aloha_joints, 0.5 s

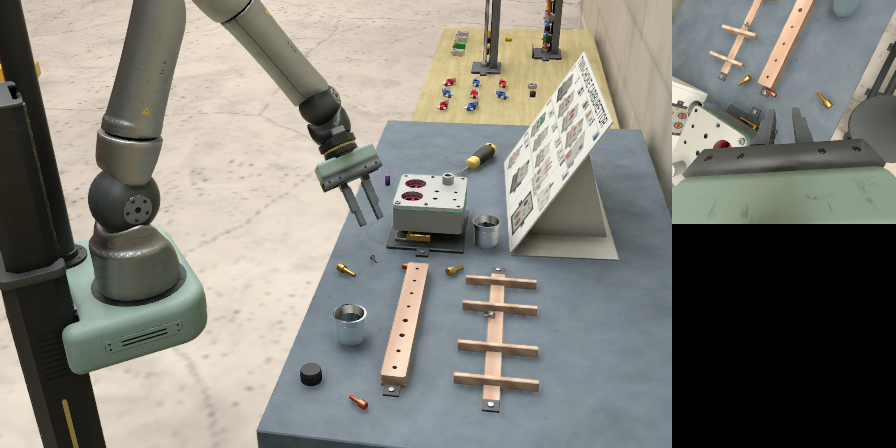R joints -11 15 -7 129 -55 45 -32, 445 -108 87, 12 -59 -79, -97 11 -23, 23. Torso joints 478. Base. Camera -150 -1234 746, 37 80 -47, 90 -44 -4
[-0.184, 0.269, -0.130, 2.250, -0.956, 0.777, -0.565, 0.21, 0.478, 0.000, 0.000, 0.000]

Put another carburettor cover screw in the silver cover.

[-0.280, 0.393, -0.148, 2.295, -1.222, 0.875, -0.484, 0.21, 0.478, 0.000, 0.000, 0.000]
